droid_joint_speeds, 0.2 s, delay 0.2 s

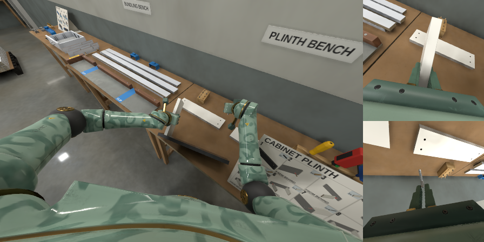R joints 24 -6 -4 90 151 76 164, 607 -186 182, 73 0 -68, 1 100 0, 9. L joints 60 34 -96 91 20 -52 -85, 558 121 121, 74 -22 -64, -27 -96 1, 18. Torso joints 462. Base. Head 9 53. Camera 104 11 671, 60 10 -79, 16 -99 0

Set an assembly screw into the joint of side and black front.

[0.00, 0.00, 0.00, 0.00, 0.00, 0.00, 0.00, 1.00, 0.34, -0.46, -0.37, -0.84, 1.43, 0.28, -0.96, 1.00, 0.000, 0.000, 0.000, 0.00, 0.00, 0.00]
